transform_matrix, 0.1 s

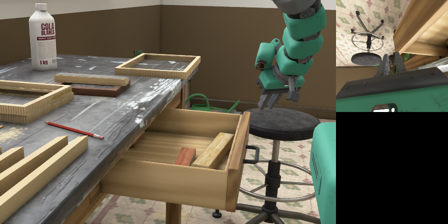R 473 279 132, 50 31 -81, -54 84 -1, 19. Camera -686 281 432, 93 23 -28, 24 -97 2
matrix: -0.675 -0.540 0.502 0.473 -0.441 0.842 0.311 0.279 -0.591 -0.011 -0.807 0.132; gripper: 0.019

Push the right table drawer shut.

matrix: -0.634 -0.635 0.441 0.484 -0.526 0.772 0.356 0.270 -0.567 -0.007 -0.824 0.101
